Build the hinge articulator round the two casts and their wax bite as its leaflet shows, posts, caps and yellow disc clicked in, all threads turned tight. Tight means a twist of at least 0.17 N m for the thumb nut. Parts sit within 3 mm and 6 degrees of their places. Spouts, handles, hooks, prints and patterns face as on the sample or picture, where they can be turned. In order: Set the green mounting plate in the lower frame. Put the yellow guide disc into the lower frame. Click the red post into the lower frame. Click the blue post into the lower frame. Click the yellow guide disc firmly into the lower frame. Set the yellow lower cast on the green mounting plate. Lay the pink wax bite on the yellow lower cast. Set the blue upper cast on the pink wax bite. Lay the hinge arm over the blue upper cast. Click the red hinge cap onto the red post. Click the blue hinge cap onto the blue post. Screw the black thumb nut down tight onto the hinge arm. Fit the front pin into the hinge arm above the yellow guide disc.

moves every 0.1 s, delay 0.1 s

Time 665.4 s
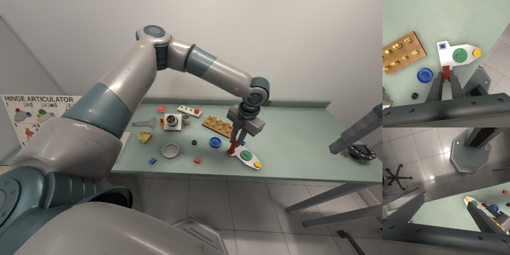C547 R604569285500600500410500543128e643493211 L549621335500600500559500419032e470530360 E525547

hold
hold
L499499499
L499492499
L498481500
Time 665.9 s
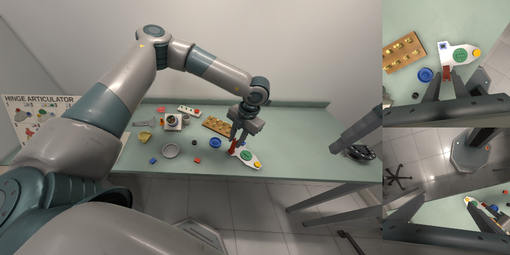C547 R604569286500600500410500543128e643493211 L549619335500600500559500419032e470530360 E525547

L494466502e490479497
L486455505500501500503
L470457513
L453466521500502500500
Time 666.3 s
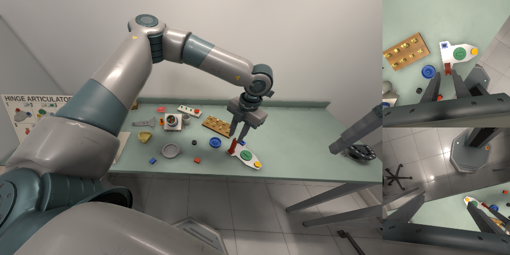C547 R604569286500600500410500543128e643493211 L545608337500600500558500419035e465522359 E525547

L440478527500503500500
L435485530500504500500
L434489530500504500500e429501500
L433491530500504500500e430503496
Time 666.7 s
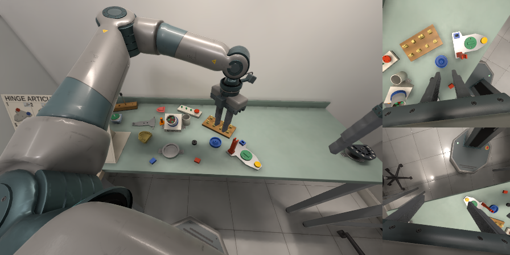C547 R604569286500600500410500543128e644493211 L526602346501600500555500417035e443521360 E525547

L433493530500504501500e430505493
L433494530500505501500e432508490
L433495530500505501500e434512488
L432495530500505501500e434511484
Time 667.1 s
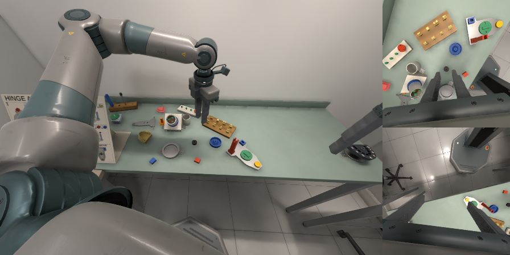C547 R604569286500600500410500543128e644493211 L505600357500600500551500414035e420523358 E525547

L432496530500505501500
L433496531500505501500
L433496531500505500500
L433497531500505500500
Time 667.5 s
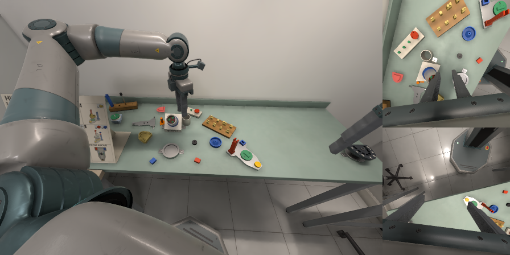C547 R604569286500600500410500543128e644493211 L483599367500600500546500411035e399528351 E525547

L433497530500505501500e453515476
L433498530500505501500e457513475
L433498530501505501500e461513475
L434499530501505501500e464515476
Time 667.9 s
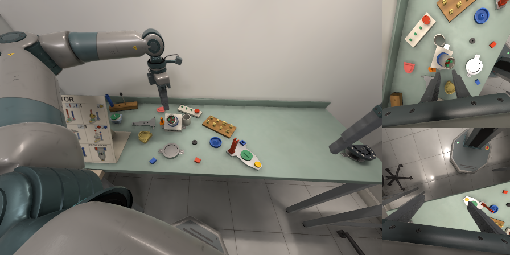C547 R604569286500600500410500543128e644493211 L462598377501600499540499409035e384533343 E525547

L434498530501505501500e468514477
L433499530500505500500e472512478
L433499530500505500500
L433500530501506501500
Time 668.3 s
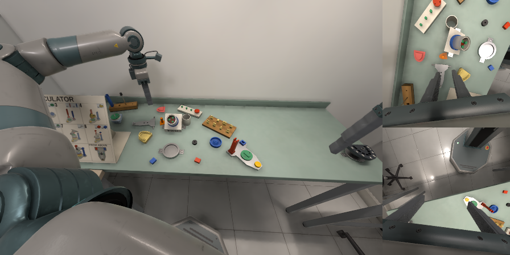C547 R604569286500600500410500543128e644493211 L441598387501600499535499406035e373537335 E525547

L434500530501506501500
L434500530501505501500
L434500531501505501500
L433501530500505501500
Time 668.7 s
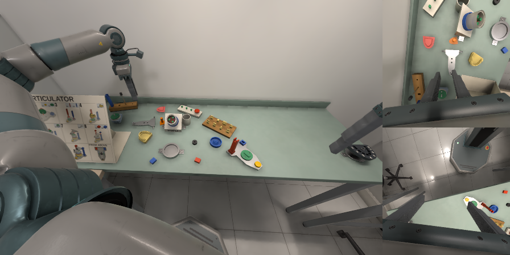C547 R604569286500600500410500543128e644493211 L419598397501600500529499404035e368541330 E525547

L434501530501505501500
L434501530501504501500e500501501
L434502530501504501500e503496503
L434503530501504501500e507496508
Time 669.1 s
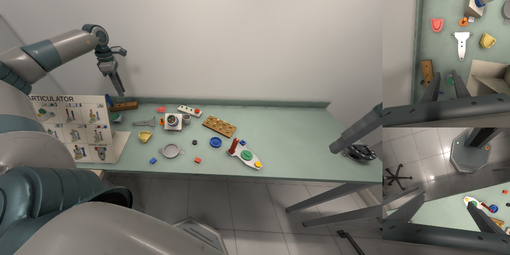C547 R604569286500600500410500543128e644493211 L395599409501600499524499403035e367542329 E525547

L434504531501504501500
L435505531501504501500
L439507529
L446510526501503501500
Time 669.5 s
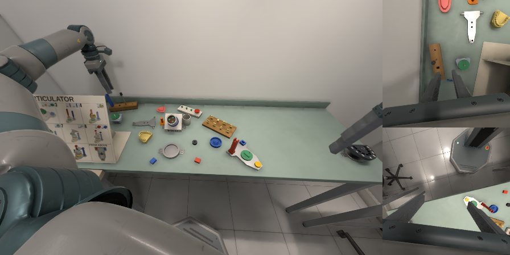C547 R604569286500600500410500543128e644493211 L376601418501600499520499402035e371541333 E525547

L461513518
L477514511
L490510505
hold
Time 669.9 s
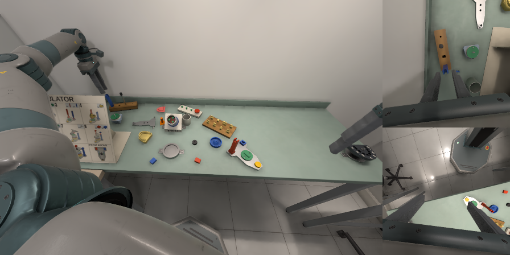C547 R604569286500600500410500543128e644493211 L366606422501600499518499402035e376542338 E525547

hold
hold
hold
L501499499
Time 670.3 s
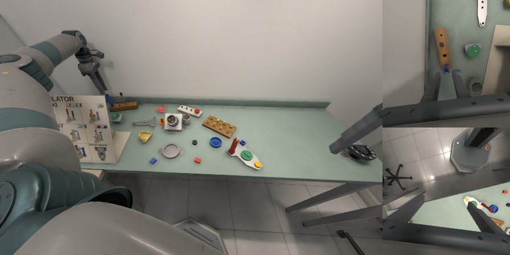C547 R604569286500600500410500543128e644493211 L366607423500600500518500402035e376543338 E525547

hold
L503498498
L504498498
hold
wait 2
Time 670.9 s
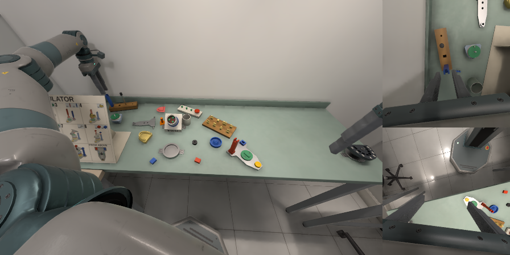C547 R604569286500600500410500543128e644493211 L367607423500600500518500402035e376543338 E525547

L501506498
L500514498
L500524498
L500529498
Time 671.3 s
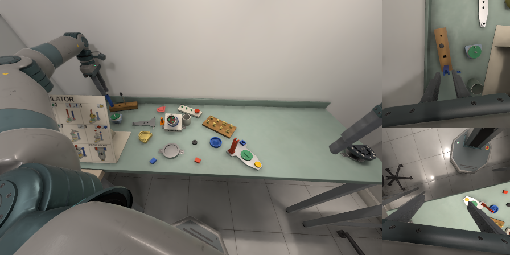C547 R604569286500600500410500543128e644493211 L367611423500600500518500402035e376544338 E525547

L500527499
L500520498
L501511498
hold
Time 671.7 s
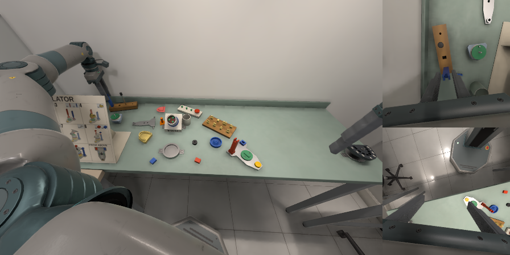C547 R604569286500600500410500543128e644493211 L367619422500600500518500402035e375547338 E525547

hold
L500499499
L500498499500500501466
hold
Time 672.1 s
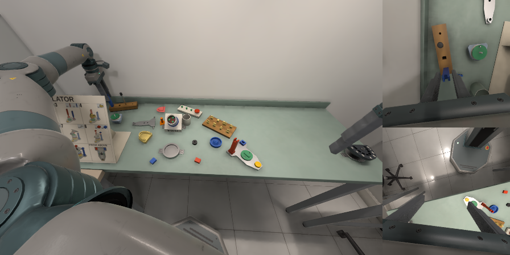C547 R604569286500600500410500543128e644493211 L367619423500600500518500402019e375547338 E525547

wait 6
L500498498
hold
hold
L499489498
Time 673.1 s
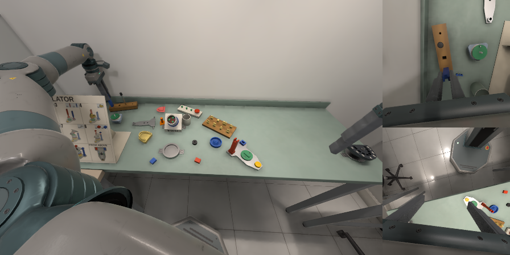C547 R604569286500600500410500543128e644493211 L367619422500600500518500402020e375547338 E525547

L499480498
L500464498
L503451497500499500500e504480500
L515444493
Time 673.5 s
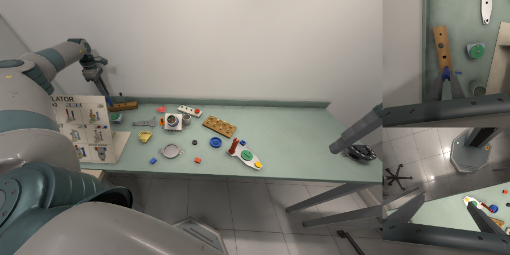C547 R604569286500600500410500543128e644493211 L366610422500600500519500402020e375544337 E525547

L529444488500498500500
L544453482500497500500
L555463478500497500500
L562472475500497499500
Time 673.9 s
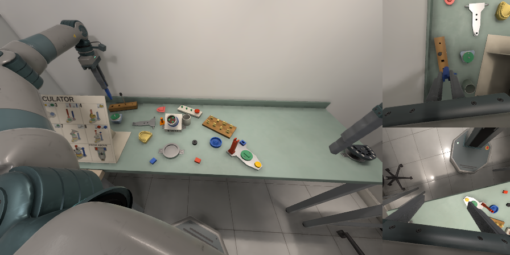C547 R604569286500600500410500543128e644493211 L380593417499600501522501402020e372539334 E525547

L566479474500497499500
L567484473499496499500
L569487473499496499500e502493500
L570489472499496499500
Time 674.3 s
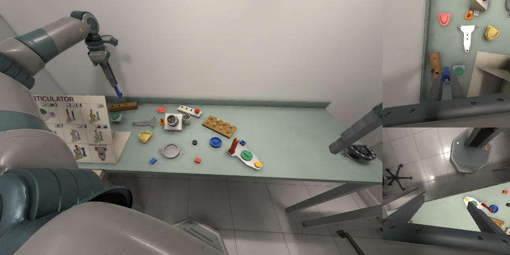C547 R604569286500600500410500543128e644493211 L401588409499600501526501403020e370538331 E525547

L570491472499496499500
L570493472500496499500
L570495472500496499500
L570496473499496499500
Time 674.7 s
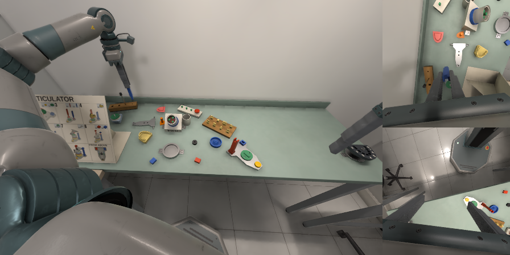C547 R604569286500600500410500543128e644493211 L421586402499600501530501404020e372536333 E525547

L571497473499495499500e522486517
L571498473499495499500
L571498472500495499500
L569499472500495500500
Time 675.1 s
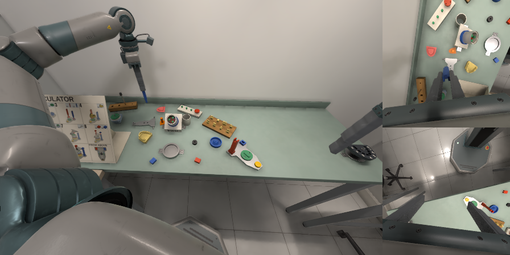C547 R604569286500600500410500543128e644493211 L446586393500600501535501406020e379531339 E525547

L569500472500495499500
L569501473499495499500e538485523
L569502473499496499500e541485523
L569502473499496500500e545484523
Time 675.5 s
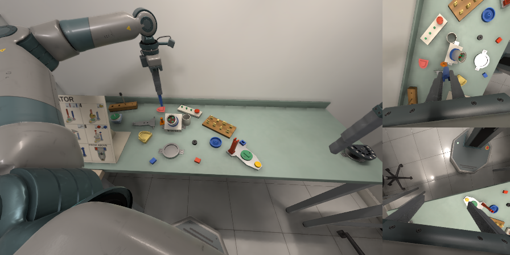C547 R604569286500600500410500543128e644493211 L468587384500600500540500408020e390527346 E525547

L569503473500495500500e549486523
L568503473500495499500e551486521
L568504473500495499500
L568504473500495499500
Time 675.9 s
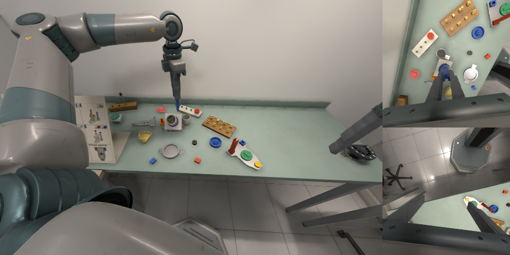C547 R604569286500600500410500543128e644493211 L487588377499600500545500411020e406522352 E525547

L568505473500496499500
L568506473500496499500
L568507473500496499500e562491512
L567508474500495500500
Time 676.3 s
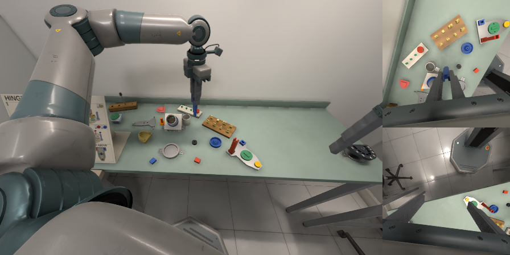C547 R604569286500600500410500543128e644493211 L512590368500600500550500413020e425519358 E525547

L567509474500496500500
L567510473500496499500
L567511474500496499500
L566512474500496499500
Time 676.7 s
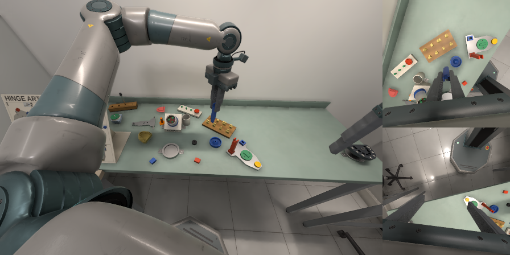C547 R604569286500600500410500543128e644493211 L534594360499600500554500416020e447518359 E525547

L566514474500496499500e569505496
L565517474e568507493
L563520475501497499500
L558525477501497499500
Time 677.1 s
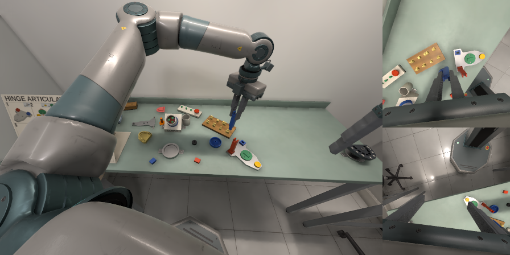C547 R604569285500600500410500543128e643493211 L555600352499600500557500418020e468520358 E525547

L549528481
L533528487500498499500
L517524493
L505515497
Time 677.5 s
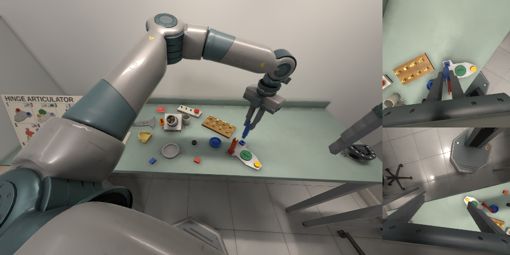C547 R604570286500600500410500543128e643493211 L565608348499600500559500419020e482525355 E525547

hold
hold
L499500499
hold
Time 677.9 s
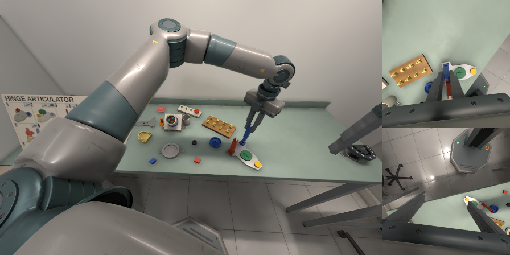C547 R604569285500600500410500543128e643493211 L566610348500600500559500419020e483526356 E525547

hold
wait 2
L497499500
hold
hold
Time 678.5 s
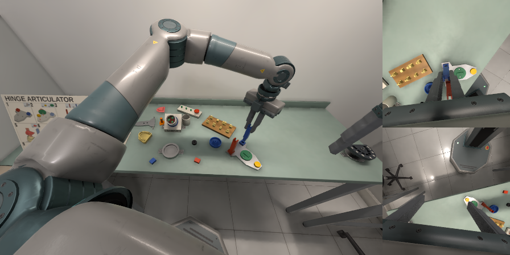C547 R604569286500600500410500543128e643493211 L566610348500600500559500419020e482527356 E525547

L498499500
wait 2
L498503500
L498507499
L498509499
